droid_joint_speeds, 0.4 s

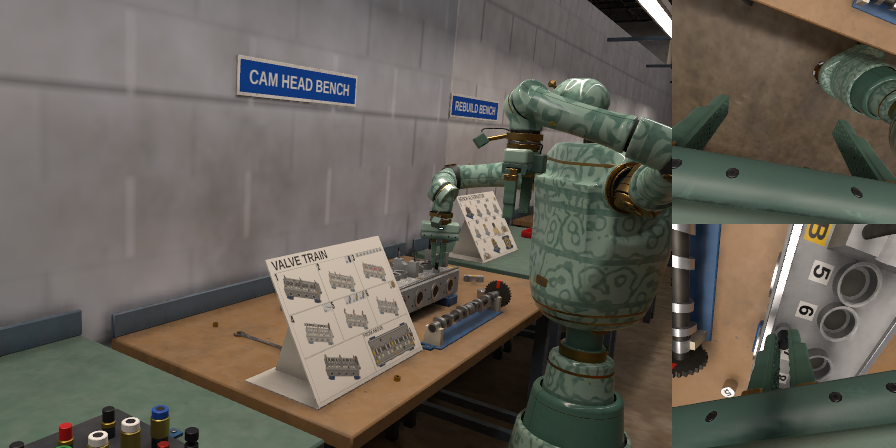R joints 82 55 -89 126 -135 104 -37, 373 -219 145, 0 0 -100, 97 -25 0, 11. L joints 131 65 -104 102 -120 133 -51, 425 364 388, 0 0 -100, -64 -77 0, 110. Torso joints 367. Base. Camera 980 1487 534, -17 -97 -16, -99 16 6

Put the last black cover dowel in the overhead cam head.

[-0.05, -0.01, -0.02, -0.02, -0.03, -0.05, 0.02, 1.00, 0.00, 0.00, 0.00, 0.00, 0.00, 0.00, 0.00, 0.00, 0.000, 0.000, 0.000, 0.000]
